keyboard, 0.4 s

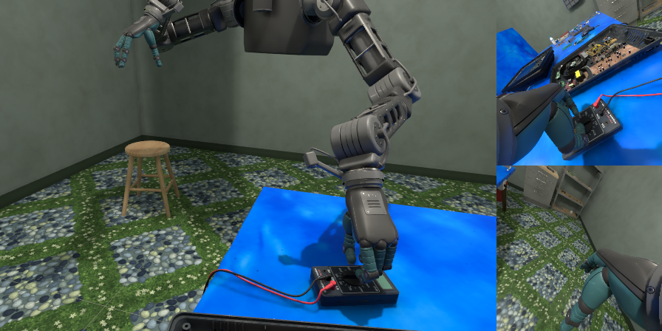R -329 57 998, 0 100 0, -77 0 -63, 96, tips 15 -12 123, 21 106 124, 4 106 125, -13 107 122. L 190 338 412, 0 100 1, -9 -1 100, 8, tips 17 -30 106, 18 -64 108, 7 -43 74, -10 -40 66. Base. Camera 380, 1 36 93, 100 -4 0

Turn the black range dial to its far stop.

L> d1 f8 e1 j1 x1
